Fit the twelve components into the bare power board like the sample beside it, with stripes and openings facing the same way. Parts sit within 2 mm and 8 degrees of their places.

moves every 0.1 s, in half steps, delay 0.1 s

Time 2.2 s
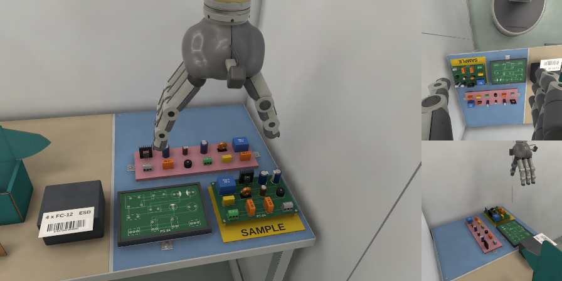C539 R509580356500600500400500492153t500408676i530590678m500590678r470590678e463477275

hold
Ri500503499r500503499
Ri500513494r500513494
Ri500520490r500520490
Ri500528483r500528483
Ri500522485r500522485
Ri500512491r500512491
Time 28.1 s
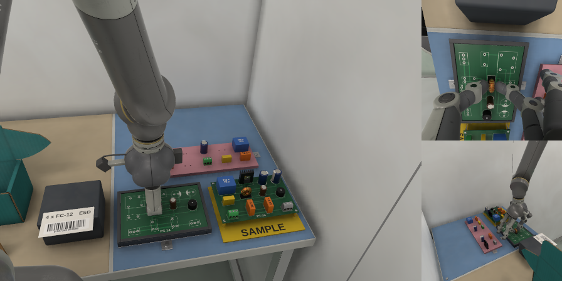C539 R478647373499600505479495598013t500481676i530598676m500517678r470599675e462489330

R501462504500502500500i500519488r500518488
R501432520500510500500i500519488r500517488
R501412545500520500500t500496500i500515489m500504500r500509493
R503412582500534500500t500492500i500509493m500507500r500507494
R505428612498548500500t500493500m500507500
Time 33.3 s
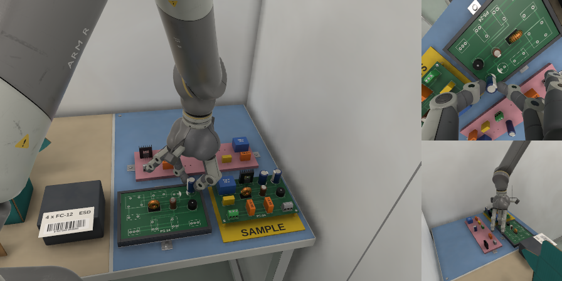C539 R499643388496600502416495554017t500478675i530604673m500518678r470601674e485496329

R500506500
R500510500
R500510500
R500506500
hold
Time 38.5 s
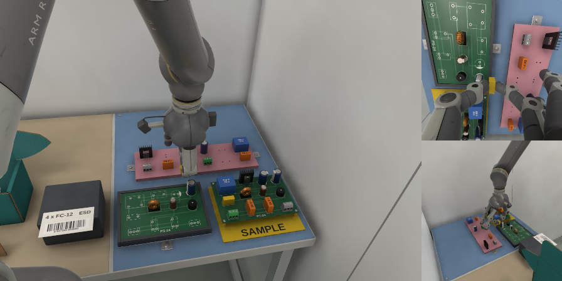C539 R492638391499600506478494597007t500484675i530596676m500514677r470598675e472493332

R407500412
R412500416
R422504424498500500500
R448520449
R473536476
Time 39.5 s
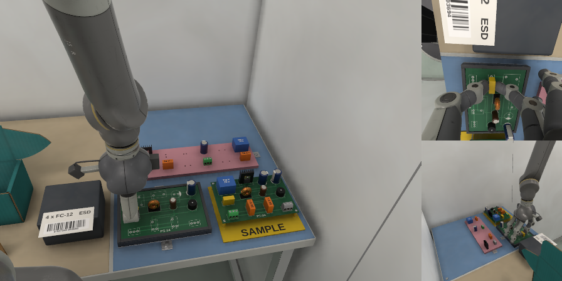C539 R467646367499600505478495598007t500484675i530595676m500514677r470595677e460486326

hold
R500500500
R500504500
R500506500500498500500
R500508500
R500510500
R500510498
hold
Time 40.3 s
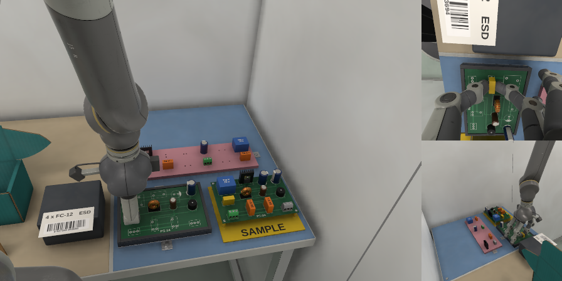C539 R467648367499600505478495597007t500484675i530595676m500514677r470595677e461488328

hold
hold
hold
Rt500504498m500493497
R500502500t500501500m500499500
Rt500499500m500501500
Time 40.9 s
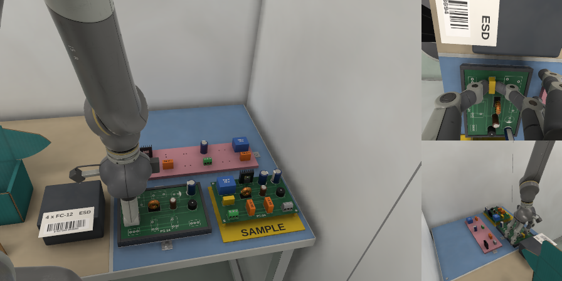C539 R467649367499600505478495597008t500484675i530595676m500515678r470595677e461488328

Rt500497500m500503500
Rt500496500m500503500
R500498500
R500484500500502500500
R500468502500506500500t500497500i500508496r500509496
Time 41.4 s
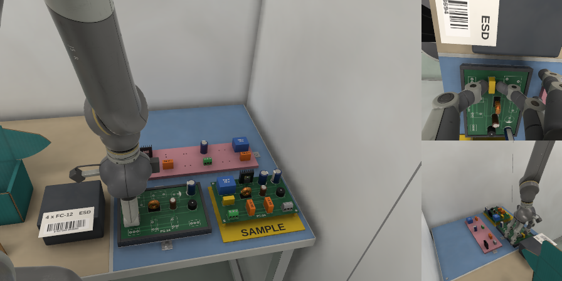C539 R467648367499600505478495597014t500481675i530595676m500518678r470595677e461488328

R502460510500520500500i500517491r500517491
R507462521502540500500t500496500i500520488m500503500r500517490
R509478529502558500500i500519487r500515490
R510494535502570500500i500512490r500513491
R509500537502574500500i500509492r500512491
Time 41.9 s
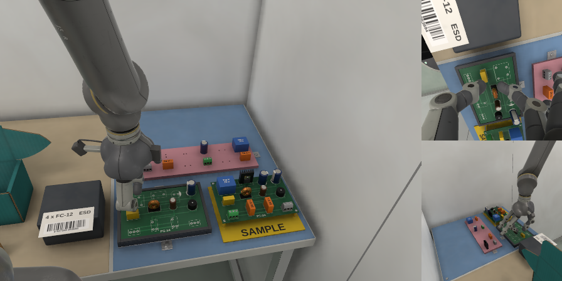C539 R468640372501600506513494599021t500477676i530617663m500521678r470614665e456484322

R509500537502574500500i500506495
R511500536502574500500r500504496
R511500536501574498500
R509500537501576498500
R509500537501576498500
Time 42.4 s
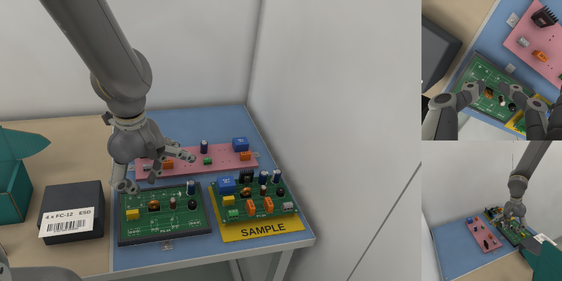C539 R472640383506600505580492560022t500476676i530625657m500521678r470624657e444489331

R511500536501574498500
R511500538501574498500
R509500537501574496500
R509500537499574496500
R509500539500574498500
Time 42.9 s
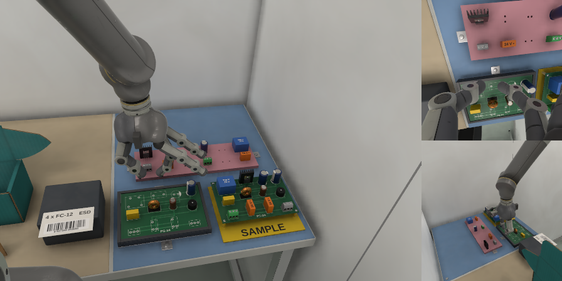C539 R474640392510600500599490499022t500476676i530625657m500521678r470624657e434495338

R511500538501574498500
R511500536499574496500
R511500536500574498500
R511502538500574498500
R513502538500574498500
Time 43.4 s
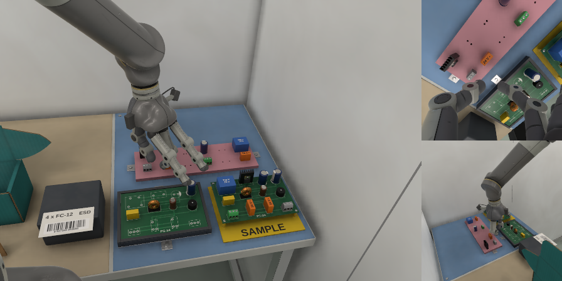C539 R477640402509599492574488434022t500476676i530625657m500521678r470624657e425507348

R513506536498574499500
R510512535498568499500
R510516524500550500500
R505516513500530500500
R503510505
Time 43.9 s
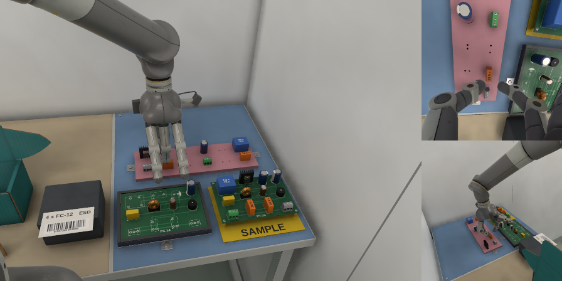C539 R480643411503599486522486404022t500476676i530625657m500521678r470624657e422522358

R500504502502502500500
hold
hold
R500512500
R498524500
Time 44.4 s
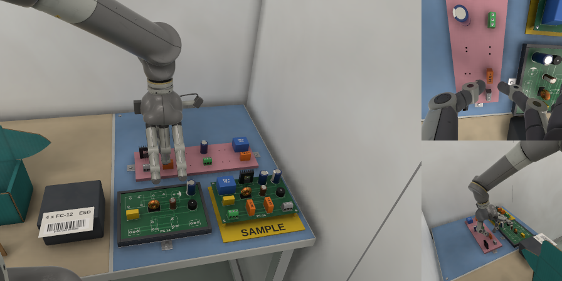C539 R480644411503599487521487403022t500476676i530625657m500521678r470624657e422522358

R500528500
R500526500t500504500m500496500
R500518498
R500510500t500504500m500495500
Rt500504500m500495500
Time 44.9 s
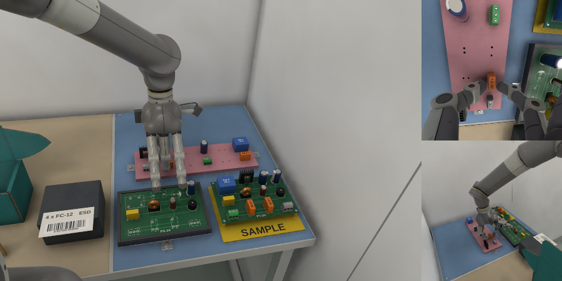C539 R480650411503599487521486403015t500479676i530625657m500518678r470624657e423526360

Rt500504500m500495500
Rt500504500m500495500
Rt500501500m500498499
Rt500504499i500497503m500493497r500497503
Rt500507497i500493506m500487494r500493506
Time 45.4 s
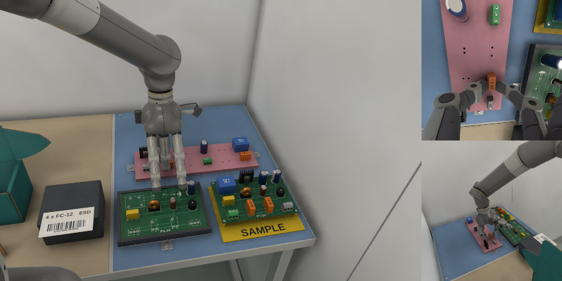C539 R480651411503599487521486403010t500482676i530625657m500515678r470624657e423526360

R500496500t500509496i500493506m500486494r500493506
R500482500t500510496i500492506m500486494r500492506
R499464496500498500500i500492506m500486495r500492506
R500438484500488500500i500492506r500492506
R501422469500472500500i500492505r500492505
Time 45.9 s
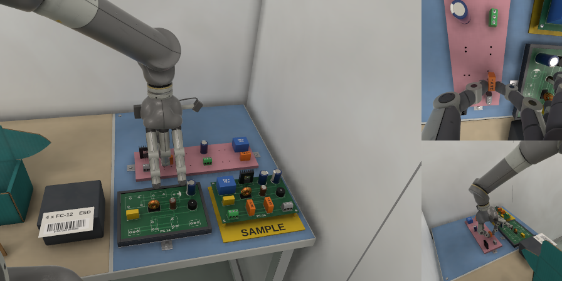C539 R480645411503599487523487404008t500482675i530614666m500514677r470614666e422523359

R501440444500450500500i500492505r500492505
R500472422500434500500i500492505r500492505
R499492412498426500500i500492505r500492505
R499498412498424500500r500493504
R499500412500424502500
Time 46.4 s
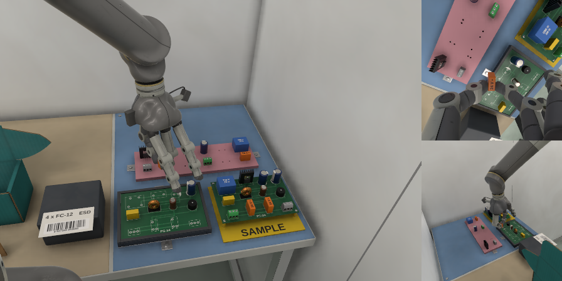C539 R480635390510599492576487436008t500482676i530601674m500513678r470601674e425499341

R502500413500424502500
R501500411498424500500
R500508414498426500500r500498501
R499530418499430502500
R501550428499438502500
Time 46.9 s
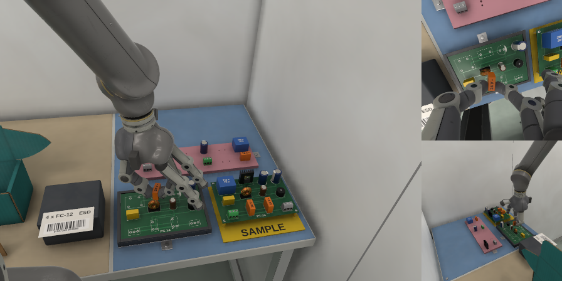C539 R480636369512599500599488495008t500482676i530600675m500513678r470598675e435487327

R501550454500460500500
R501536479500482500500
R498518492
hold
R500500500500500500500
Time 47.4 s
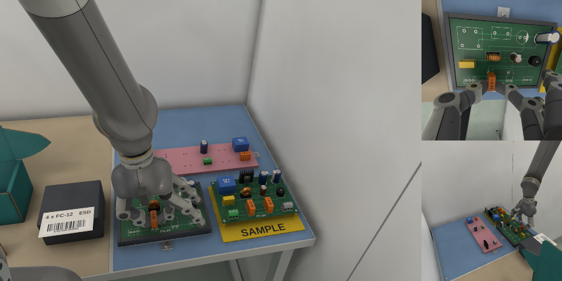C539 R480646360511599503597489521008t500482676i530600675m500513678r470597676e445487328

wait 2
R500502500
R500504500
R500508500500498500500
R500510500
R502510500
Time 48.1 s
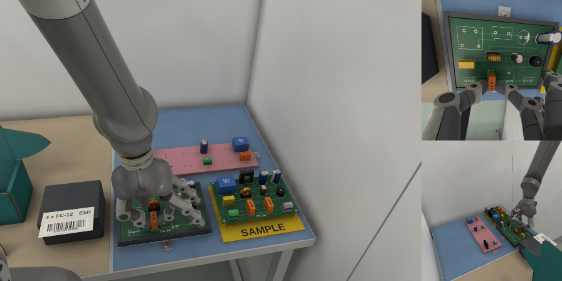C539 R480647360511599503597489522008t500482676i530600675m500513678r470597676e446488330

hold
hold
hold
R500500500t500505498m500493497
R500502500t500499500m500499500
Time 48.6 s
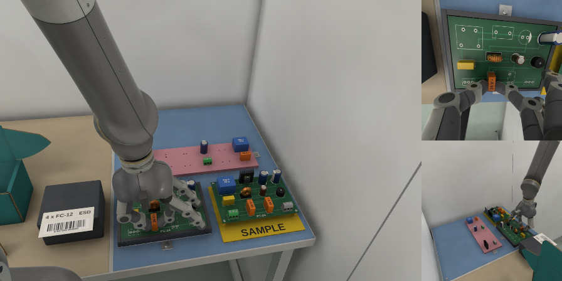C539 R480648360511599503597489522008t500482676i530600675m500513678r470597676e447488330

Rt500498500m500501500
Rt500497500m500503500
Rt500496500m500503500
R500498500t500497500m500503500
R500482500t500499500i500507496m500503500r500508496
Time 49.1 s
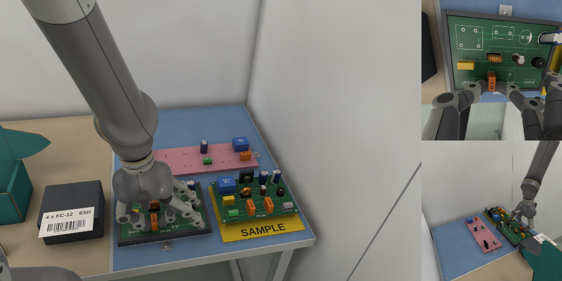C539 R480648360511599503597489522015t500479676i530600675m500517678r470597676e447488330

R499464502500498500500i500514491r500516491
R496452517500488500500i500514491m500502500r500520487
R491450537499474502500t500499500i500513491m500502500r500516488
R485468567499452502500i500513490r500510492
R479490592499434502500i500510492r500508493
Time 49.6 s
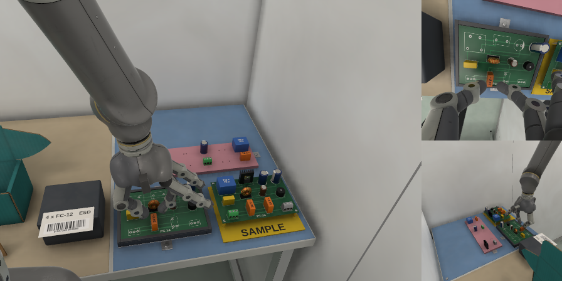C539 R479638366509599504593490536019t500478676i530616664m500520678r470615665e444484323

R478500604497426503500r500508493
R476500607499424502500i500503497r500505496
R476500605499424502500r500503497
R476500603499424502500r500505496
R476500605499424502500i500503497
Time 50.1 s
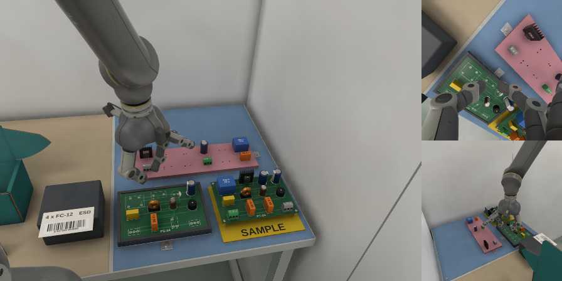C539 R472637394504600506546493589020t500477676i530622659m500521678r470621660e450491334

R478502604499424502500i500504496r500503497
R478506598500430502500
R480510587500438500500
R487514557500460500500i500503497
R494516526500482502500
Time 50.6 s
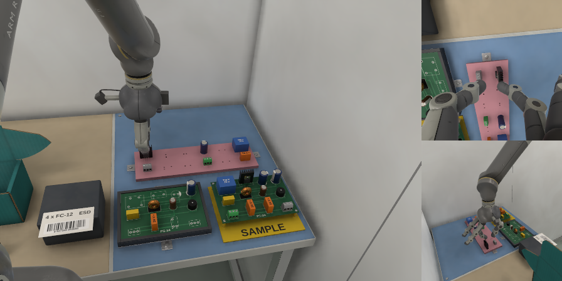C539 R466639420500600504483496598020t500477676i530622660m500521678r470624657e455502347

R499510506502494501500
hold
Ri500503497
R500500500
R500502500
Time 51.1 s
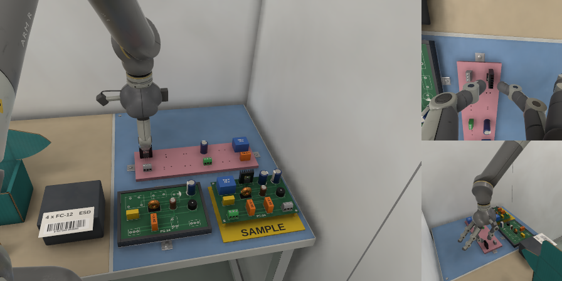C539 R466641422499600505478495597020t500477676i530621661m500521678r470625657e456503348

R500512500i500503497
R498522500
R500526500i500503497
R500526500t500504500i500506495m500496500
R500518500t500505500m500495500
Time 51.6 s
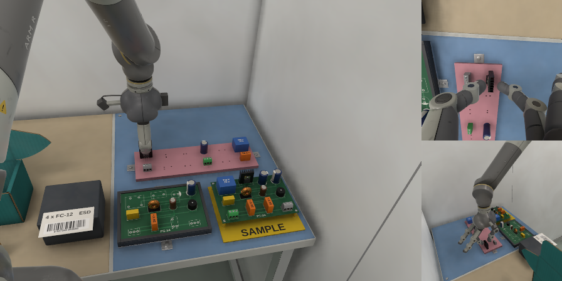C539 R466645422499600505478495598020t500477676i530619662m500521678r470625657e457505350

R500508500m500495500
Rt500505500m500495500
Rt500505500m500495500
Rt500505500m500495500
Rt500501499m500496498r500500501
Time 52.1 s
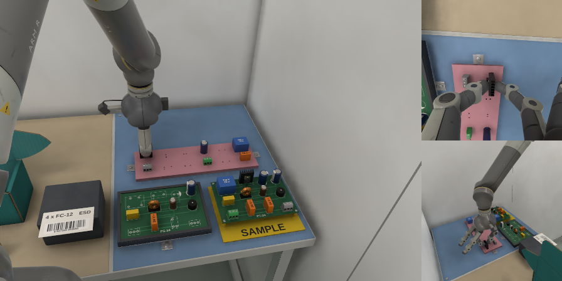C539 R466647422499600505478495598008t500483676i530624658m500515679r470625657e457506351

Rt500504498i500498502m500491496r500496504
Rt500508496i500493506m500486493r500493506
R500498500t500509496i500490508m500486494r500493506
R500488500t500510496i500491507m500486494r500492506
R500474498i500492506r500492506
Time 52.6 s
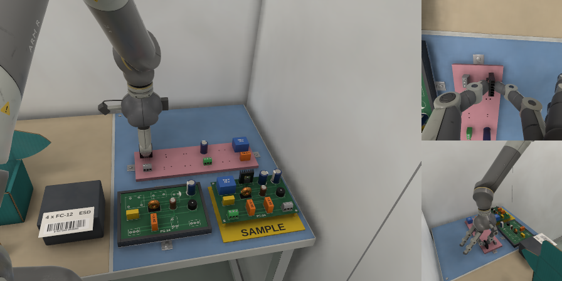C539 R466647422499600505478495598006t500484675i530616664m500513678r470618662e457506350

R503462489i500492505r500492506
R510456473i500492505r500492505
R523472441i500493504r500492505
R532490412i500492504r500492505
R539498396i500493504r500492505
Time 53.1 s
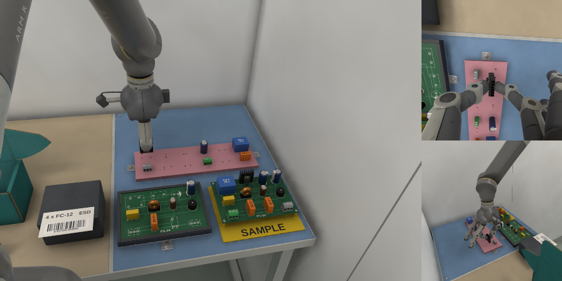C539 R468639415499600506478494597006t500484675i530606671m500513678r470607670e457499343

R540500394i500493503r500493504
R536508401i500494503r500496502
R531516416
R519516450
R507514480i500498501r500498500
